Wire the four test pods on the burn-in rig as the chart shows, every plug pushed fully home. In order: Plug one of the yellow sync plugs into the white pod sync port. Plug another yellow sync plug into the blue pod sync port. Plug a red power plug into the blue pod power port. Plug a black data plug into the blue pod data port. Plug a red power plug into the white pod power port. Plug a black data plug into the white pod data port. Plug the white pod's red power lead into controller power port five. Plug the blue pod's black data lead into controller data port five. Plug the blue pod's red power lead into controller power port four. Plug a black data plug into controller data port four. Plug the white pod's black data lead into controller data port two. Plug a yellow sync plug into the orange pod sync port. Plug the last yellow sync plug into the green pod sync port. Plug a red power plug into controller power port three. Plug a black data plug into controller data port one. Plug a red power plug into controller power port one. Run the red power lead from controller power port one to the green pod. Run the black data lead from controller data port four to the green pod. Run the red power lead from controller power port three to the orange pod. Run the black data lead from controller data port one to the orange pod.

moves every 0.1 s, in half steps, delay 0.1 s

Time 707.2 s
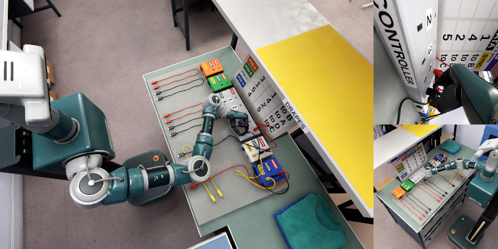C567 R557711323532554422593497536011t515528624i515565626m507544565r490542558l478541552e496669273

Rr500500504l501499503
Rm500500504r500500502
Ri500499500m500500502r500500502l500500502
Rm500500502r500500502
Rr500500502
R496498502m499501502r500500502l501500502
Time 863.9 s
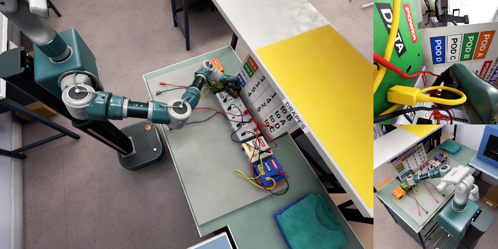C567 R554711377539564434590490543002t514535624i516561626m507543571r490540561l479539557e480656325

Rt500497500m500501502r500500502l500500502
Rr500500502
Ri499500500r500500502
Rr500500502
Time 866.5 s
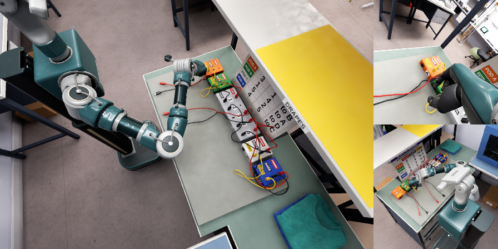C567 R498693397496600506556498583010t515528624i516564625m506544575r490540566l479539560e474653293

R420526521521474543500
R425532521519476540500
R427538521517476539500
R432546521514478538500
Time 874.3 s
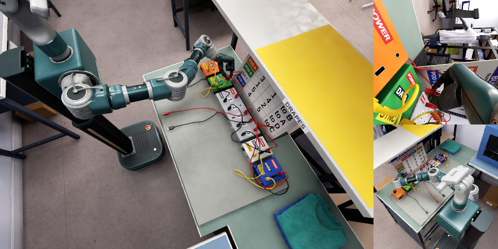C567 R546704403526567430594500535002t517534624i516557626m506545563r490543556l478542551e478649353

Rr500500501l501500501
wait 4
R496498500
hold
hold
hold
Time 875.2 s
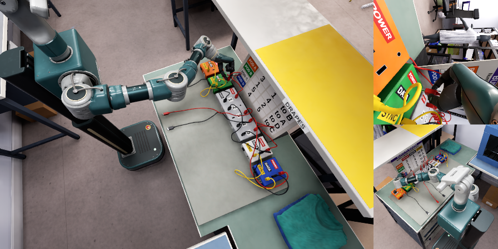C567 R546704402526567431594500535003t517533624i516557625m507545564r490543557l478542552e478649353

R496504502496500497500
R496510502495500496500
R496514502495500496500
R497512499
R497508499
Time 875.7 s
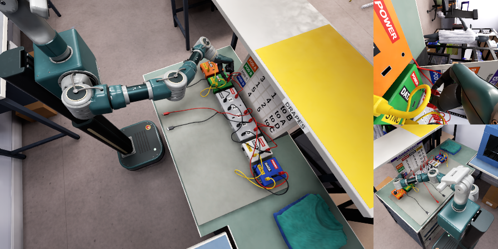C567 R546706402527565429594499535003t517533624i516557625m507545564r490543557l478542552e477650354

R497506499
hold
hold
Rt502508498i501492497
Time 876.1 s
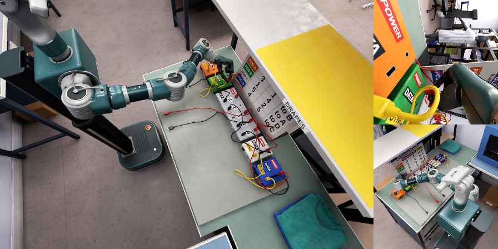C567 R546707402528564429594498535003t516533624i516557625m507545564r490543557l478542552e477651355

Rt502510498i501490497r500500499
Rt502514496i502486495
R496504500t503522492i504478491
R496508500t505529487i506471485
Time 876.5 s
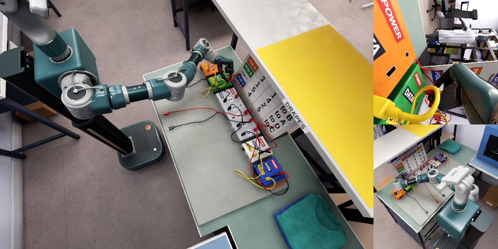C567 R546707402528564429594498535002t516534624i516557625m507545564r490543557l478542552e477651355

R495512498t505529487m500500499
R494514497t505529487i506471485
R494516497l500500499
R495518496
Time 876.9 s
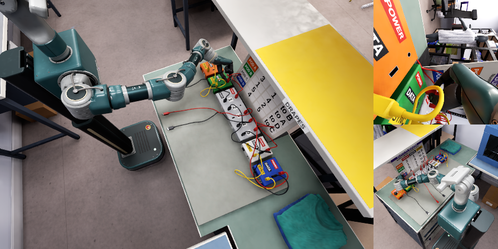C567 R546708402528564429594498535001t516535624i516556625m507545563r490543557l478542552e477652355

hold
hold
hold
R494516497t506530486i507468483
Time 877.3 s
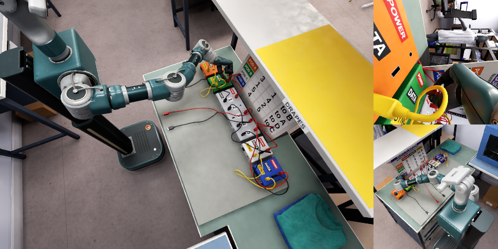C567 R546709402528564429594497535000t516535624i516557625m507545563r490543556l478542551e477652355

R494518497i507468482
R494520497i507468483
R494520497
R492522498t504531485
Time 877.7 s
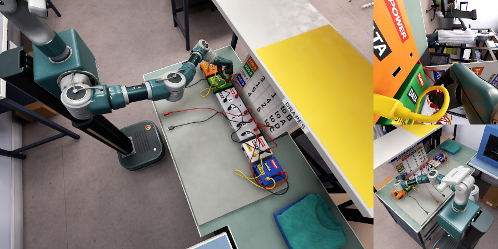C567 R546709402529564429594497535000t515536624i516557625m507545563r490543556l478542551e476652355

R493520495e500504504
R493516495
hold
hold
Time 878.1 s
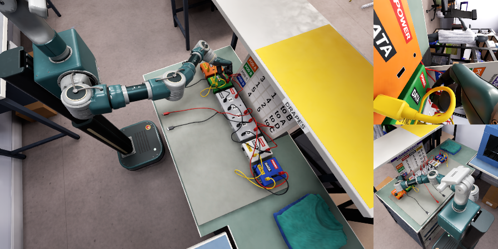C567 R545710403529564429594497535000t514536623i516557626m507545563r490543556l478542551e476652355

R496504497t502516495i503482493
R498498501t501500500i500499500
R498496501t500499500i500501500
Rt500499500i500502500
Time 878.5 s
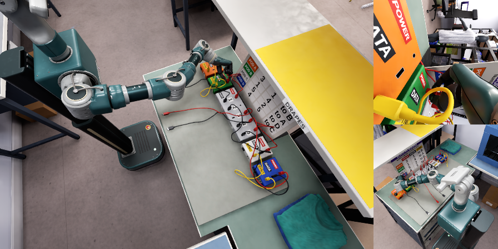C567 R545710403528564429594498535002t515534624i516558626m507545563r490543556l478542551e476652355

Rt500499499i500502499
Rt500498499i500502499
Rt499497500i499504500
Rt500498500m500500501
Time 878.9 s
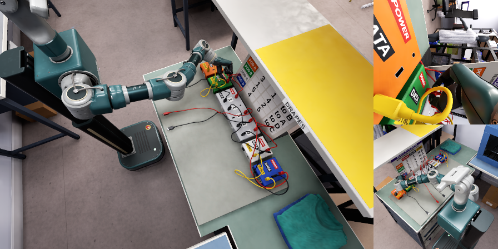C567 R545710402528564429594498535006t514532623i516561625m507545563r490543556l478542551e476652355

Rt500499501m500501504r500498504l500499501
Rm500500505r500499504l501498505
Rt501500501m500498507r500497504
Rm500499504r500499505l501498504
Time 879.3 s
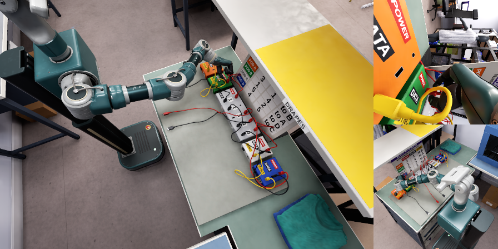C567 R545710403528565429594498535009t514531624i515564626m507545567r490541560l478540554e476652355

Rt500499500r500499505l500499504
R496494505t500499500m500500502r500501503l500500504
R492488511t500498500i500501500r500500502l500500502
R488478520t500498500i500502499m499500502r500500501
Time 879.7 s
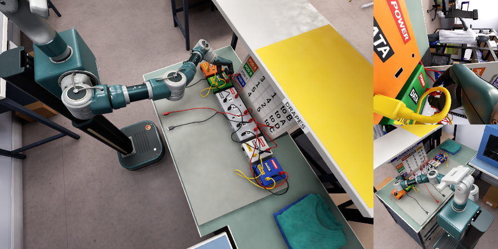C567 R545709403528565429594498535009t515530624i515564626m507544571r490540565l478539559e476652355

R481470524503496501500m499500502
R473460513507490505500t500498500i500502500
R464454492514484508500m500500501
R455452468523476513500
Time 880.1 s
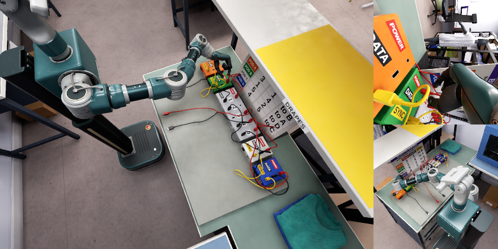C567 R541703407530568432592499539012t515528624i515566625m506544574r490540566l478539559e478649354

R448450451529470516500e530470358
R444454439531466519500
R440460437530464522500
R439474435529464528500
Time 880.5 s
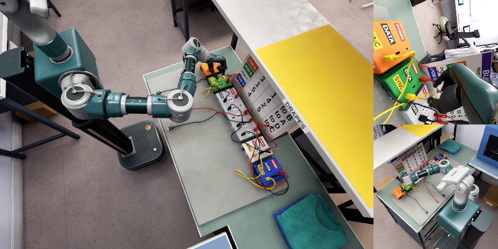C567 R531694397533583455581499558013t515527624i515567626m506544574r490540566l478539559e483643327

R442484436526464531500
R442492436524462532500
R442496436524462532500e453490376
R445500437524462532500e448486387
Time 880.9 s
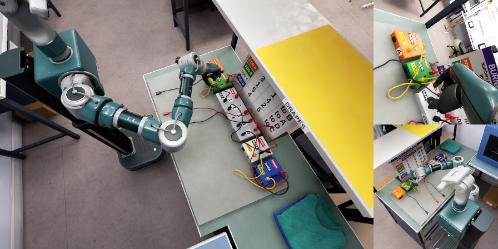C567 R520692385523595479563502578013t515527624i515567626m506544574r490540566l478539559e478642298

R446502438524464535500
R446506438520464537500
R447510440517464536500
R450512441514464538500
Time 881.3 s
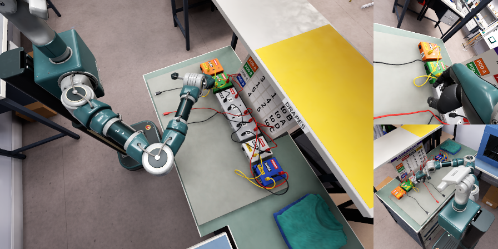C567 R508693372502600497541502591013t515527624i515567626m506544574r490540566l478539559e468640277

R450516441510462540500
R448518442509462541500
R448522442509462541500
R449526444506464540500
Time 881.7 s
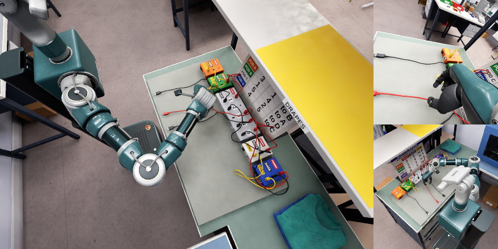C567 R497696360475597501515503599013t515527624i515567626m506544574r490540566l478539559e461641269

R452534446503464539500
R452542449500466538500
R453550451498466538500
R455552456496470534500
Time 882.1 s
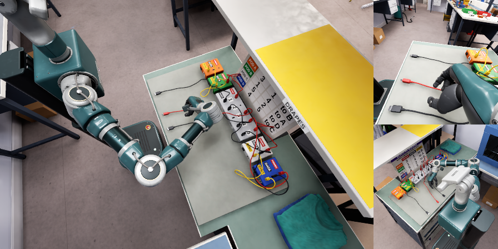C567 R486703349451587494490501599013t515527624i515567626m506544574r490540566l478539559e460646269

R461548462496472530500e516522525
R470534471495480521500
R481522481496486514500
R488512491
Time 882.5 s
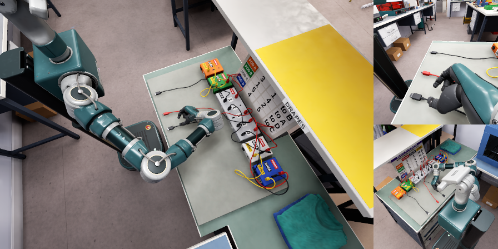C567 R479711341437576482473500596013t515527624i515567626m506544574r490540566l478539559e462650273

R494504497499496503500
hold
hold
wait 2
R491504500
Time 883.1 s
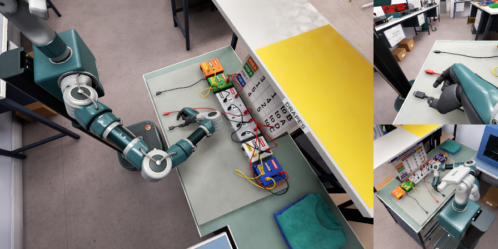C567 R478712340436574480470500595013t515527624i515567626m506544574r490540566l478539559e463651274

R482510496
R470518491
R462524489
R460528490
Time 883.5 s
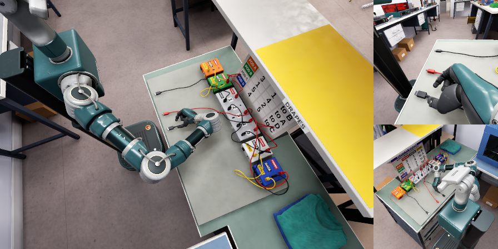C567 R475714339436574480470500595013t515527624i515567626m506544574r490540566l478539559e461651273

R466526491500502500500
R477524495
R485520497
R492514498
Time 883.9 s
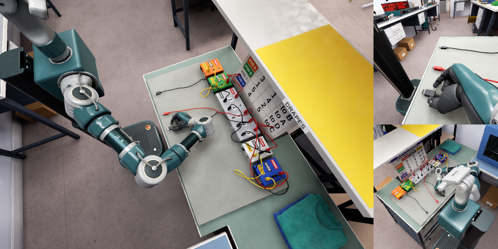C567 R468720337436574481471500596013t515527624i515567626m506544574r490540566l478539559e458652270

R496508500
hold
Rt499499500
Rt499505500i500495500
hold
Ri500494500
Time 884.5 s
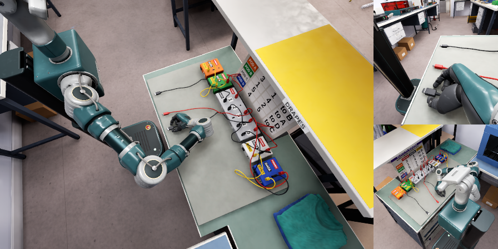C567 R468721337436574481471500596013t516527624i516566626m506544574r490540566l478539559e458653270

Rt499506499i500492499
Rt499505500i501492499
R494506497t499505500i501491499
Rt499504500i501491499
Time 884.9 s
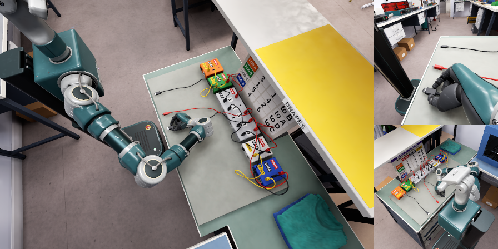C567 R468721337436574481471499596006t516532624i516563626m506544574r490540566l478539559e458653270

Rt499503499i500493498
Rt500509496i502488495m500500498r500501498l501501498
Rt501515494i503482493m500500497r500500497
Rm500500497r500500497l501501497
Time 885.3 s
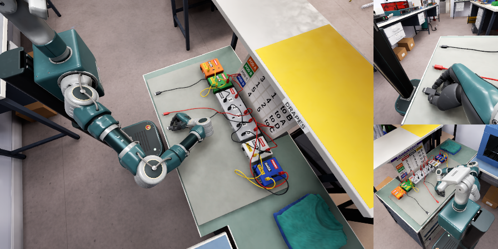C567 R468721337436575481471499596004t516533624i516560626m506544573r490540565l479539559e458653270

R495504498m500500497r500500497
Rm500500497r500500497l500500498
Rm500500497r500500497l500500498
hold
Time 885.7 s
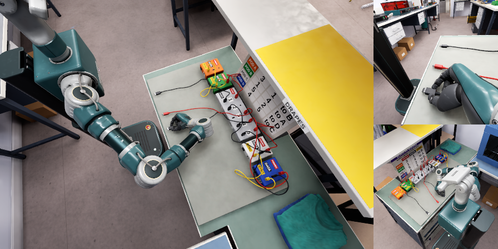C567 R468722337436575481471500596003t516534624i517560626m506544569r490540561l479540555e458653270

R495500498m500500497r500501497l500501498
R495494498
R496480502500502496500m500500497r500501498l500501498
R502462508500508491500t501510497i501488496m500500497r500501498l500501498
R510448515503516485500t500506499i500492498m500501498
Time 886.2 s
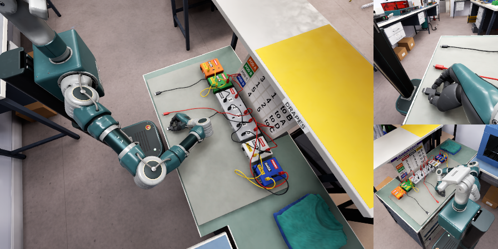C567 R467720336437575481472500596003t516534624i517560626m506544565r490541558l478541552e457652269

R516438521504522477500r500501499
R522434527504528470500r500501500l500500501
R527434533504534466500t501508498m500500501
R533440539502536462500
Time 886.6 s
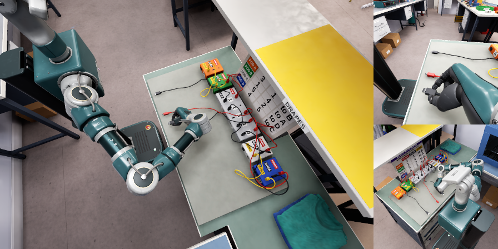C567 R472709341447584491486501599005t516532624i516560626m506545563r490542556l478542551e453645262

R537448546498536462500l501500500
R543456554495536462500
R549462560493536463500e513484507
R552466563492536464500t501510497i502491497
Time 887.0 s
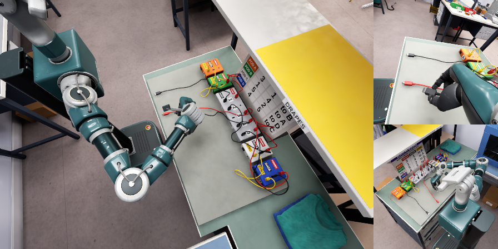C567 R481698350470596501512503599005t516532624i516560626m506545564r490543557l478542552e449640259

R552468563492536464500t501511496i502489496m500500499
R552472565489536463500t501513496i502488495
R554474566489536463500t501514496i501486495l500500499
R556480570485536465500t501515495i502485494
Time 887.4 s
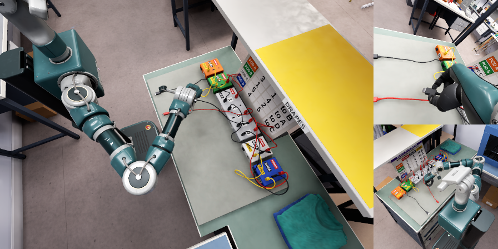C567 R493692363496600499537503593004t516533624i516560626m506545563r490543557l479542552e457639265

R562486571482536467500t501516495i502484495
R567494577477536467500r499501499
R569500581474536469500e575510632
R569506581471536472500e566502642
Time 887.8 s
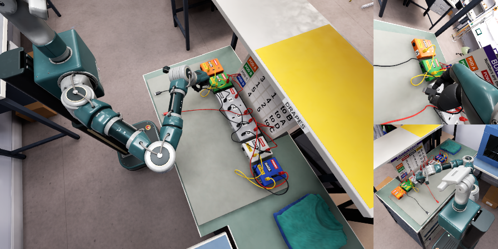C567 R507689377518597485560501580004t516534624i515560626m506545563r490543556l478542551e471642283

R571506580470538473500e553500651
R570508578470538473500e538502657
R568510579471536472500e523500658
R563518566472534474500
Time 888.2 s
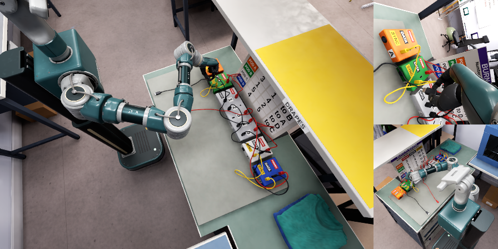C567 R523689393528587461579503562004t516534624i515560626m506545563r490543556l478542551e482642314

R554528548472532479500
R539540522474528482500
R525552500479522486500
R515554485484516491500
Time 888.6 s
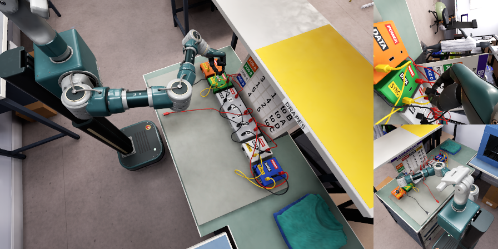C567 R534694403530574439590499543004t516534624i515560626m506545563r490543556l478542551e482644340

R507546485488510495500t501513496i502486495
R502532487494506497500t501508498i502490497
R501520493t500506498i501492497
Rm500500501r500499501l500500501
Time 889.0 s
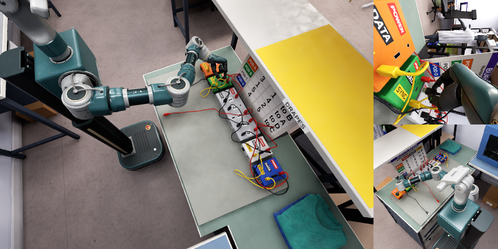C567 R537703400528567431594498535004t516533624i515560626m506545563r490543556l478542551e480649346

Rt501508498
R497500499i501493498
hold
hold
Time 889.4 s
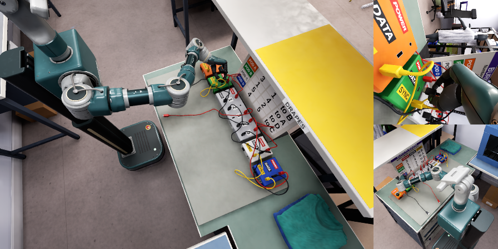C567 R537704399528567431594498535005t516533624i516560625m506545564r490542557l478542552e480650346

R496498502
R497500504496500502500
R497506504492498502500
R497510504489494504500
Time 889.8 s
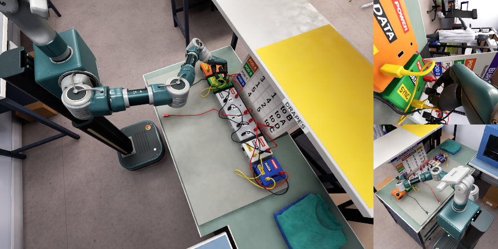C567 R537704400527566430594499535005t516533624i515560626m506545564r490542557l478542552e480650346

R497512504487494505500
R499508503489496506500
R497504504495498503500
hold
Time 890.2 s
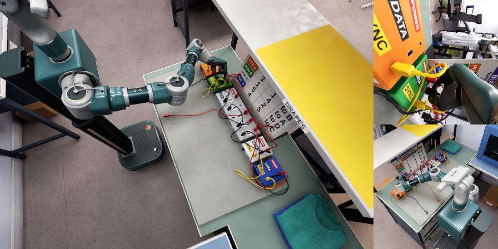C567 R537707400527561426592505538005t516533624i515560626m506545564r490542557l478542552e479651349

hold
hold
R497500499499500498500
hold
R497504499
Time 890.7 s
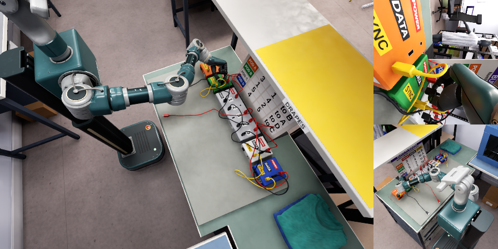C567 R537707400528561426592505538005t516533624i515560626m506545564r490542557l478542552e479651349

R497506499
R497506499
hold
R498502501
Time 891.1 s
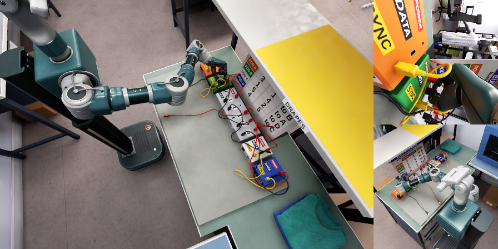C567 R537708400528561426592504538005t516533624i515560626m506545564r490542557l478542552e479651349

hold
Rt500508498i501491498
Rt501510497i502490497
Rt501511496i502488496
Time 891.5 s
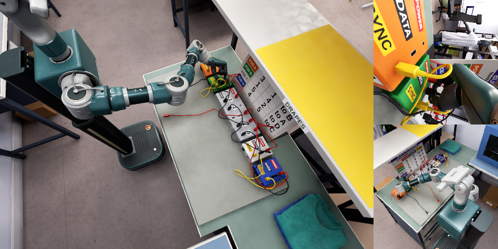C567 R537708400528561426592505538004t515533624i515561626m506545564r490542557l478542552e479651349

Rt502509497i502489497m500500499r500501499l501500499
Rt502511497i502488496
R496502500t501515496i502485495
R495504498t502518494i503481493
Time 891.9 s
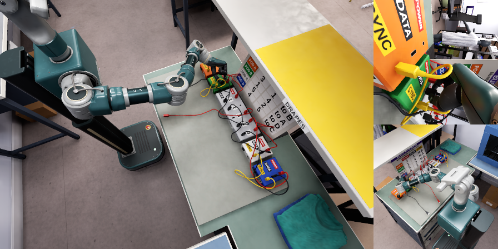C567 R537708400528561426592504538003t516534624i516560626m506545563r490543556l478542551e479652349

R495506498500502500500t502521492i504479491
R493510499500504500500t503523491i505476490
R493512499t504526489i505473488
R492514498498502501500e497502506
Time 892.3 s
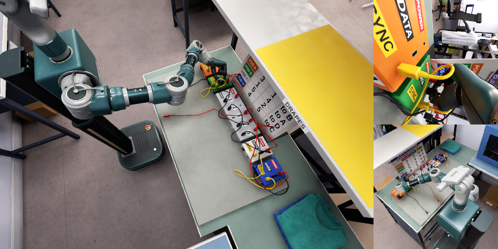C567 R537708400527561425593504537003t515535624i515560626m506545563r490543556l478542551e478652350

R494512497498502501500t504525490
R494512497t504524490
hold
hold
